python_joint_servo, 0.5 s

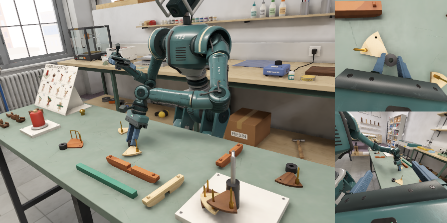R joints -2 33 25 129 -59 82 -67, 325 -194 275, 17 98 -7, 92 -13 36, 110. L joints 45 40 -55 103 -140 82 49, 521 197 29, 40 -1 -91, -1 -100 1, 32. Torso joints 459. Base. Camera 901 1071 498, -51 -78 -35, -82 57 -8
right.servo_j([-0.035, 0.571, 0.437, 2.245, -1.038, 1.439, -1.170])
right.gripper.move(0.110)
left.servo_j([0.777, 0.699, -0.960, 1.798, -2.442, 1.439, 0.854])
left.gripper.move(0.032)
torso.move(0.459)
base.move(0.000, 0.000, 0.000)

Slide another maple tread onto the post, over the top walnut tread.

left.servo_j([1.018, 0.610, -0.907, 1.714, -2.255, 1.592, 0.656])
left.gripper.move(0.021)
